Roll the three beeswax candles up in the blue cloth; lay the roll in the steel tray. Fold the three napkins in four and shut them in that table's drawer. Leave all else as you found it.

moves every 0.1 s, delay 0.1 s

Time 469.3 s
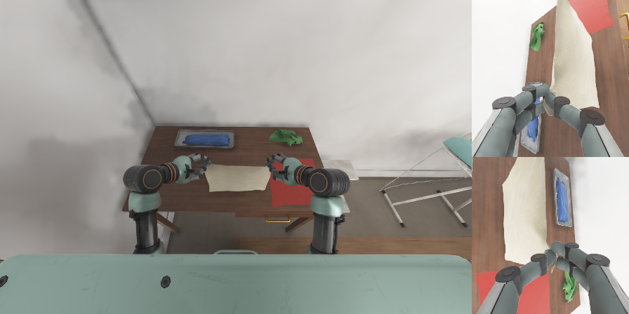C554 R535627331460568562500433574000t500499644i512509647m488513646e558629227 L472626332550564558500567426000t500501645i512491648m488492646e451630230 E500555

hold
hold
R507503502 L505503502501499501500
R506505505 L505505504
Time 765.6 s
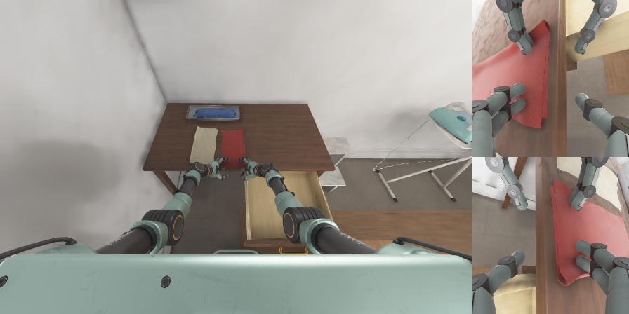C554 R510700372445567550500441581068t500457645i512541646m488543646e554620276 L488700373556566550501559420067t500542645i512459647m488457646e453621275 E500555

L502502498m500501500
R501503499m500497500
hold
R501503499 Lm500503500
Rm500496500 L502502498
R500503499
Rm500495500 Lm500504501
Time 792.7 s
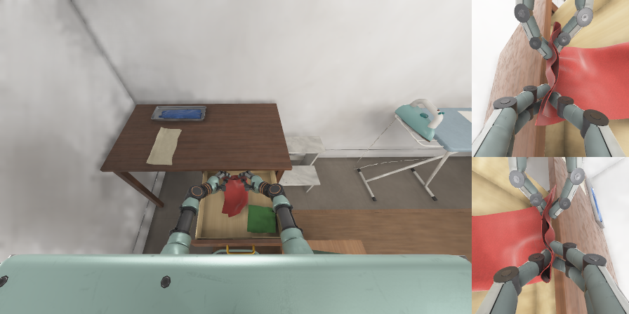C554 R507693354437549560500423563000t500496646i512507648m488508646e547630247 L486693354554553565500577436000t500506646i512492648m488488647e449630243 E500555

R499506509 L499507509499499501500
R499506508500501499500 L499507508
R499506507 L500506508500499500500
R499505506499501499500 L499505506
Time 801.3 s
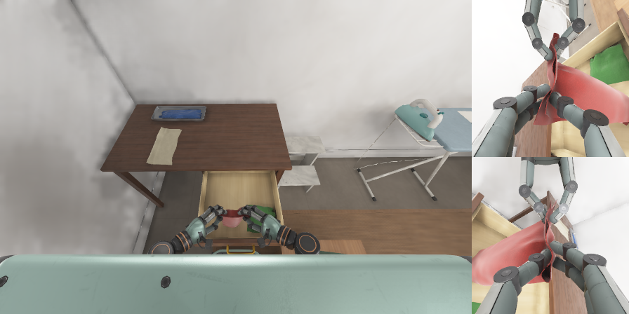C554 R506655295420530552500413550000t500496646i512507648m488508646e548613189 L485655295569536563500587450000t500506646i512492648m488488647e449608184 E500555

hold
R498506504499501499500 L499506504
R498511509 L499511508499499500500
R499513512499501499500 L499513511
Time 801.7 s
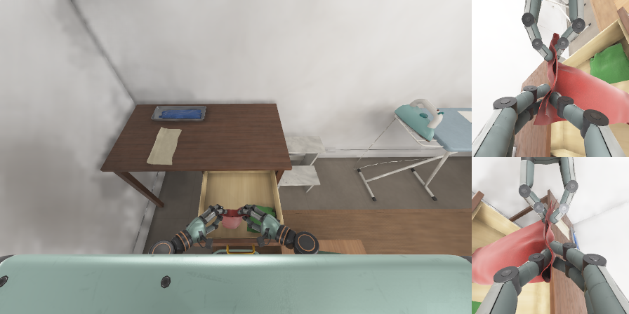C554 R506657296420531552500414551000t500496646i512507648m488508646e548614191 L485657296568537563500586450000t500506646i512492648m488488647e449610186 E500555

R500513513499502498500 L500513513499499501500
R499511514498502498500 L499511514498499501500
R498508514 L499508513
R499507514499501499500 L499507513498499500500
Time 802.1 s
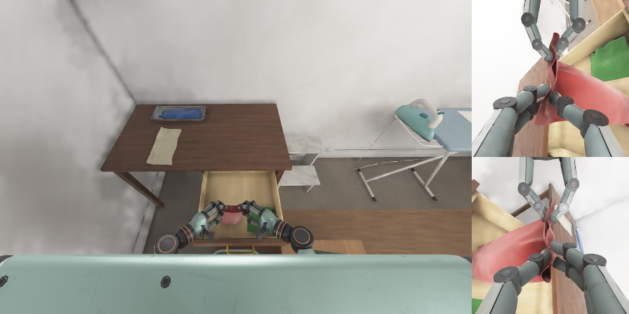C554 R506662303422533553499415552000t500496646i512507648m488508646e547618196 L485661303567539563500585447000t500506646i512492648m488488647e449614190 E500555

R499506514499502499500 L498506515
R499506515498502499500 L499506516499499501500
R499505516 L499506515
R499505516 L499506516499500500500
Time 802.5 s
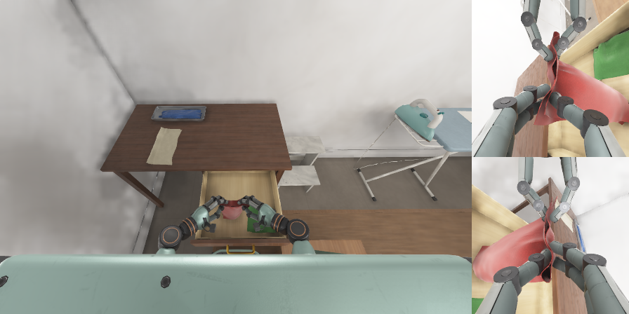C554 R506664310424535554500416554000t500496646i512507648m488508646e547621202 L485663310566540563500584446000t500506646i512492648m488488647e450618196 E500555

R499506515499501499500 L499506516499500500500
R499506515 L499505515499499501500
R499505515499501499500 L499506515
R499506515 L499506515499499500500
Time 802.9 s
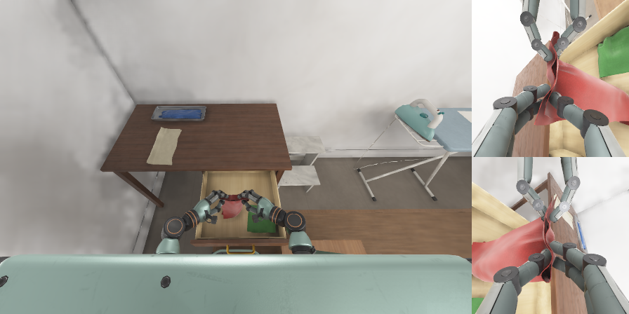C554 R506665316425537555499417555000t500496646i512507648m488508646e547624207 L485665316565542563500584445000t500506646i512492648m488488647e450621202 E500555

R499506515499501500500 L499507515
R499507514499501499500 L498507514499499501500
R499508513499501499500 L499508513
R499508514499502499500 L499508513499499501500
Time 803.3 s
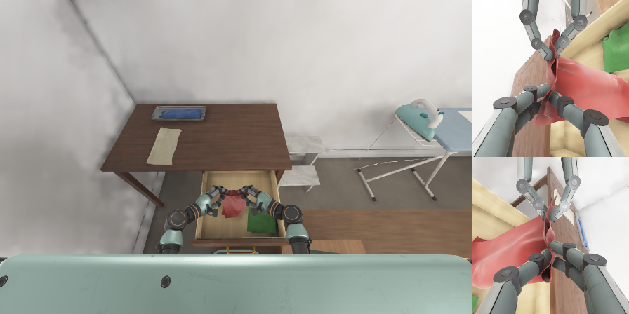C554 R506668322426538555499417556000t500496646i512507648m488508646e547626213 L485668322564543564500583444000t500506646i512492648m488488647e449624208 E500555

R499508514499502499500 L499508513498499501500
R499508513499501499500 L499508513
R499508513499501499500 L499509513499499500500
R499509513499501499500 L499510513499499501500
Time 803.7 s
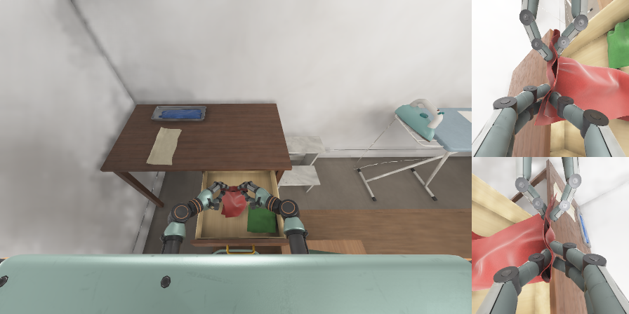C554 R506671328427540556500418558000t500496646i512507648m488508646e547628219 L485671328563545564500581442000t500506646i512492648m488488647e449626214 E500555

R499509513499501499500 L500509513499499501500
R500510513499502499500 L500509513499499501500
R499510512499502499500 L499509512499499501500
R499509512499501499500 L499510512
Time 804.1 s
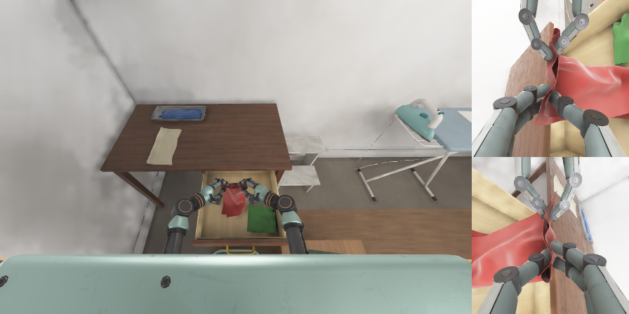C554 R506676335429542557500419559000t500496646i512507648m488508646e547629225 L485675334561547564500580441000t500506646i512492648m488488647e449628220 E500555

R499509512499501499500 L499510512499499501500
R499509512499501499500 L499509512499498501500
R499509512499501499500 L499509512
R499510511499501498500 L499510511499499500500
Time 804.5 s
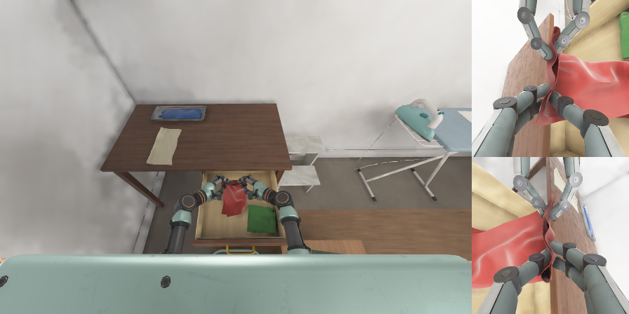C554 R506680340430544557500420560000t500496646i512507648m488508646e547630231 L485679340559549564500580440000t500506646i512492648m488488647e449629226 E500555

R499510512499502498500 L499510512499499501500
R499510512499502499500 L499510512499498501500
R499510512499501499500 L500510512499498501500
R499511511499501498500 L500511511499499501500
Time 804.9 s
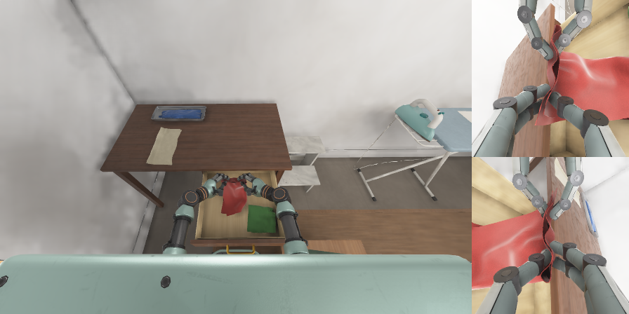C554 R506684346432546558499421562000t500496646i512507648m488508646e547630237 L485683346557550565500579438000t500506646i512492648m488488647e449630232 E500555

R499511511499502498500 L499511512499499501500
R499511512 L498511512499499501500
R499511512499501499500 L499512511499499502500
R500511511499502499500 L500511511499498502500
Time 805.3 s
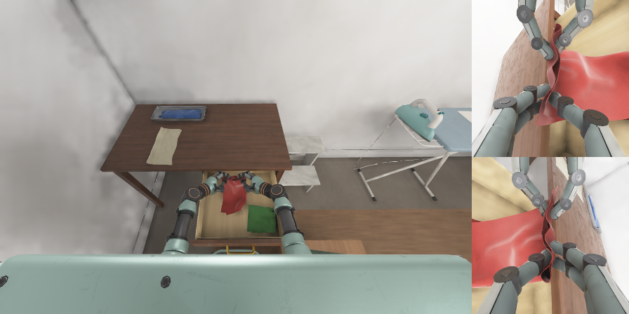C554 R506688350434548558499422563000t500496646i512507648m488508646e547630243 L485688350555552565500578437000t500506646i512492648m488488647e449630238 E500555

R500510511499502499500 L500510511
R499510510499501499500 L499510510499499501500
R499509510499501499500 L499510510
R499509509499501499500 L499510508499499501500
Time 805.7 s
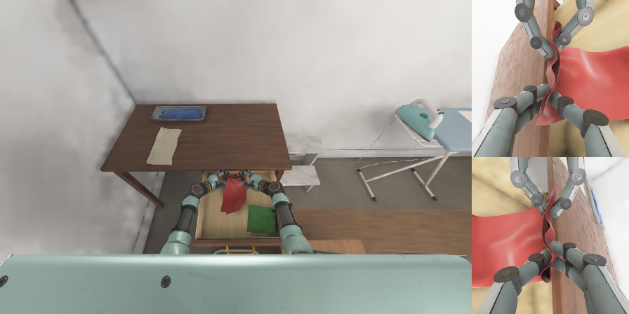C554 R506692355436549559500423564000t500496646i512507648m488508646e547630249 L485692355553554565500577436000t500506646i512492648m488488647e449630244 E500555

R499508508499501499500 L499508507
R499507507500501499500 L499507507500499500500
R499507505500501499500 L499506506500499500500
R499504503 L499504503
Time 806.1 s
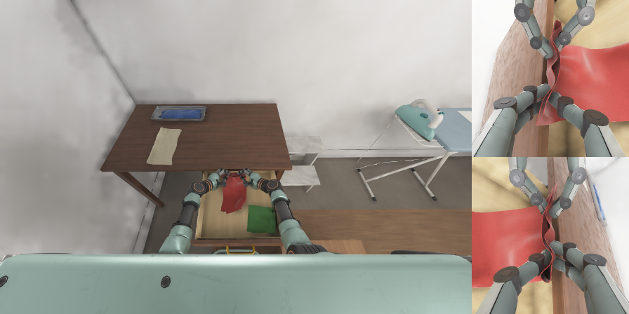C554 R506695359438551560500424564000t500496646i512507648m488508646e547629254 L485695359552555566500577436000t500506646i512492648m488488647e449630248 E500555

hold
hold
hold
hold
R499495495501499500500 L499496495
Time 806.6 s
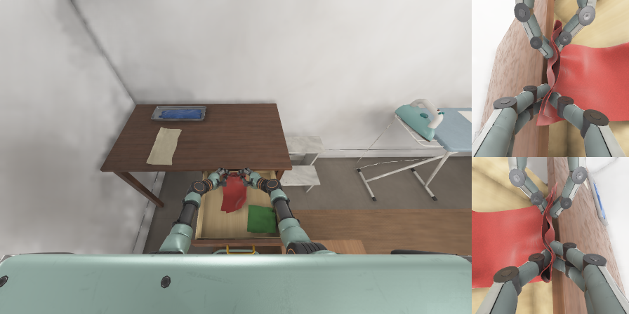C554 R506695359438551560500424564000t500496646i512507648m488508646e547629254 L485695359552555566500577436000t500506646i512492648m488488647e449630249 E500555

R499488489502498501500 L499489489501501499500
R499483485502498502500 L499484485503502498500
R499482483502498502500 L499482483503502498500
R499481483502498502500 L499481483503502498500
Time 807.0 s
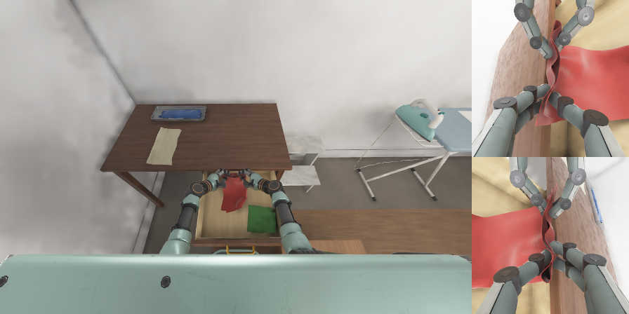C554 R506689354435548559499422563000t500496646i512507648m488508646e547630246 L485689354554553566500578438000t500506646i512492648m488488647e450630240 E500555

R499480483503497502500 L499481483503503498500
R499479483503497502500 L499481482502503498500
R499480483503497502500 L499481482502502498500
R499481483503497502500 L499481483503502498500
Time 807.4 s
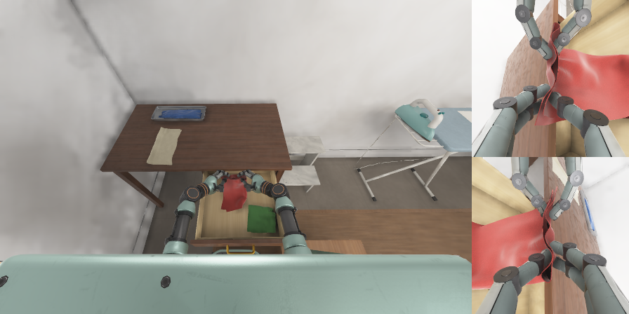C554 R506680347432544558499420560000t500496646i512507648m488508646e547630236 L485680346557549566500580440000t500506646i512492648m488488647e450630231 E500555

R499482483503498502500 L499482483503502498500
R499482484502498502500 L499483484502502498500
R499483484501498502500 L499484484502502498500
R500483484501498502500 L499483484502502499500
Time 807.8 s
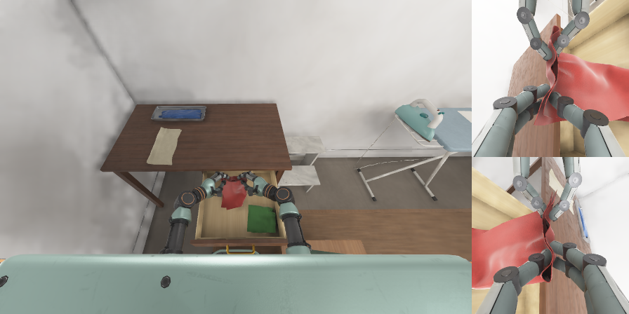C554 R506670339428540557500418557000t500496646i512507648m488508646e547630228 L485670339561545566501582443000t500506646i512492648m488488647e450629223 E500555

R499482482501498501500 L499482483501502499500
R499482482501498501500 L499483483501502499500
R499483483502498501500 L499484483
R499483484502498501500 L499483483501501498500
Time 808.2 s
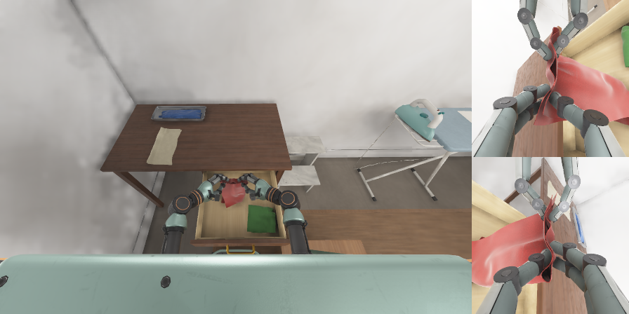C554 R506662331426538556499417555000t500496646i512507648m488508646e547628220 L485662331563544565500583444000t500506646i512492648m488488647e451626215 E500555

R499485485501498502500 L499484485501502498500
R499488487501498502500 L499488488502502499500
R499490490 L499490490502502499500
R499493493501498501500 L499493492501502498500
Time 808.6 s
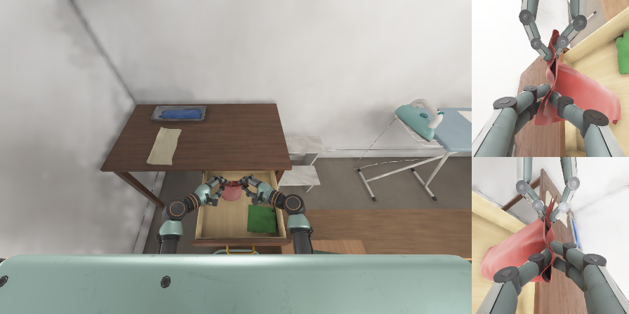C554 R506656326424536555500416554000t500496646i512507648m488508646e546627215 L485656326565541564500584446000t500506646i512492648m488488647e451624210 E500555

R499496495501498501500 L498496495501502498500
R499498498501499501500 L498499498
hold
hold
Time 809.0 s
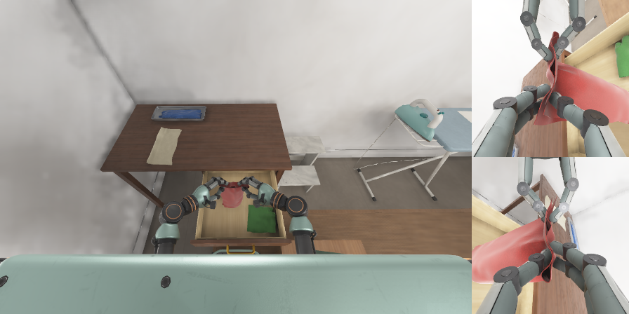C554 R506654324423534554500415553000t500496646i512507648m488508646e547626214 L485654324567539563500585447000t500506646i512492648m488488647e449624208 E500555

hold
hold
hold
hold
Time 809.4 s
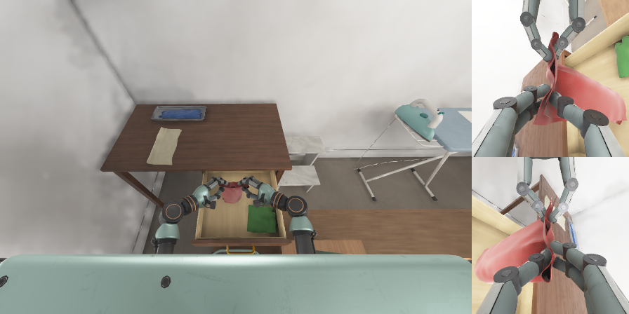C554 R506654324423534554500415553000t500496646i512507648m488508646e547626214 L485654324567539563500585447000t500506646i512492648m488488647e449624209 E500555

hold
hold
hold
hold
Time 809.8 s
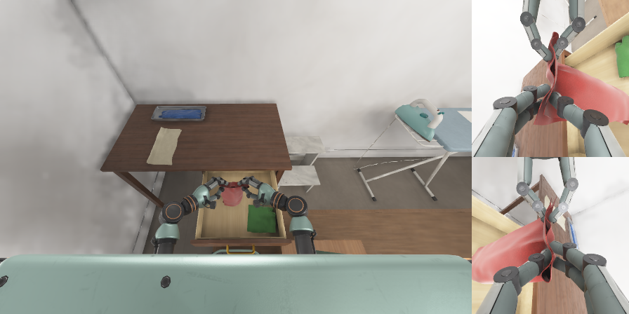C554 R506654324423534554500415553000t500496646i512507648m488508646e547627214 L485654324567539563500585447000t500506646i512492648m488488647e449624209 E500555

hold
hold
hold
hold
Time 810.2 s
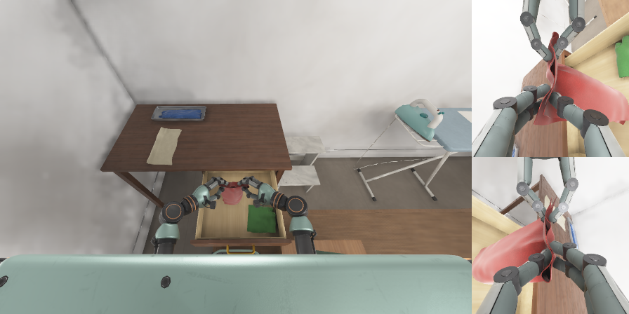C554 R506654324423534554500415553000t500496646i512507648m488508646e547627214 L485654324567539563500585447000t500506646i512492648m488488647e449624209 E500555

R499501495 L499502495
R499502475500498501500 L499502475
R499504453500497501500 L499503454500501499500
R500505442501498501500 L499505442500502499500
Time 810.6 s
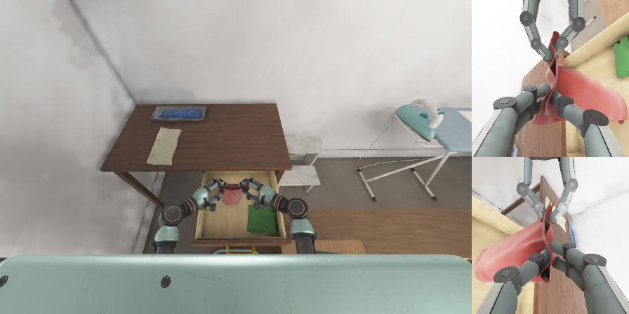C555 R506655314421533552499415553000t500496646i512507648m488508646e548623205 L485655314567539563500585447000t500506646i512492648m488488647e450620198 E500555

R499508450 L499509450500502499500
R498522499498501499500 L499523498499499500500
R498538549496503498500 L499538548497497502500
R499545574495505497500 L499545574495496503500
